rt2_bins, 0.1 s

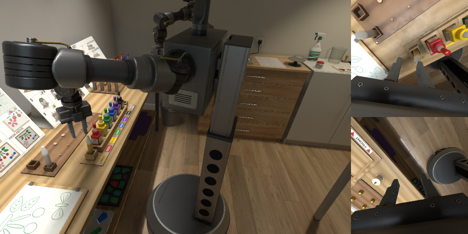R 415 -444 174, 0 0 -100, -98 18 0, 50. L 402 371 144, 0 0 -100, -51 -86 0, 35. Base. Camera -164 882 668, 26 -80 -54, -94 -34 5

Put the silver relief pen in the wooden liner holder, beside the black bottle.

0 128 128 128 128 128 128 138 144 144 129 128 128 128 174 128 128 128
